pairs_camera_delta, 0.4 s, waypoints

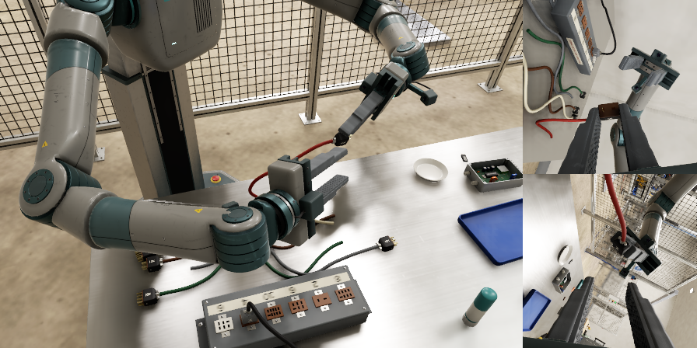R 136 -13 704, 63 -38 67, -12 -91 -40, 42. L 165 -80 799, -65 66 -37, 11 -40 -91, 25. Camera 697, -1 -72 -70

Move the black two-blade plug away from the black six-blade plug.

R: position x=+35 y=+58 z=-2 rotation rx=-33.0 ry=+5.8 rz=-6.9 grip=+4 | L: position x=+19 y=+36 z=+33 rotation rx=+28.5 ry=-6.4 rz=+6.1 grip=-25
